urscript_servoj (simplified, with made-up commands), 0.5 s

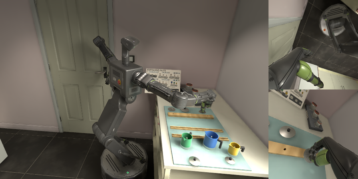R joints 32 82 -37 81 109 -56 -43, 456 -504 94, 0 1 -100, 86 51 1, 2, tips 15 38 124, 25 56 126, 6 52 124, -10 41 58, -22 41 53. L joints 16 133 -61 138 116 -70 31, 25 379 162, -88 -37 -30, -21 -25 94, 96, tips 15 12 123, 21 -106 124, 4 -106 125, -13 -107 122, -28 -104 102. Torso joints 456. Base. Camera -652 -1071 785, 53 74 -42, 82 -58 2
right: servoj([0.5642, 1.4317, -0.6377, 1.4192, 1.9001, -0.9705, -0.7489])
right: rq_move(251)
right: set_thumb([0.015, 0.038, 0.124])
right: set_index([0.025, 0.056, 0.126])
right: set_middle([0.006, 0.052, 0.124])
right: set_ring([-0.010, 0.041, 0.058])
right: set_little([-0.022, 0.041, 0.053])
left: servoj([0.2839, 2.3284, -1.0564, 2.4126, 2.0196, -1.2284, 0.5454])
left: rq_move(0)
left: set_thumb([0.015, 0.012, 0.123])
left: set_index([0.021, -0.106, 0.124])
left: set_middle([0.004, -0.106, 0.125])
left: set_ring([-0.013, -0.107, 0.122])
left: set_little([-0.028, -0.104, 0.102])
set_torso([0.456])
set_base([0.000, 0.000, 0.0000])

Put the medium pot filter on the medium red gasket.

right: servoj([0.8882, 1.0906, -0.7062, 1.3439, 1.3534, -1.0837, -0.1984])
right: rq_move(255)
right: set_thumb([0.017, 0.049, 0.120])
right: set_index([0.022, 0.047, 0.123])
right: set_middle([0.006, 0.050, 0.124])
right: set_ring([-0.010, 0.042, 0.056])
right: set_little([-0.021, 0.041, 0.052])
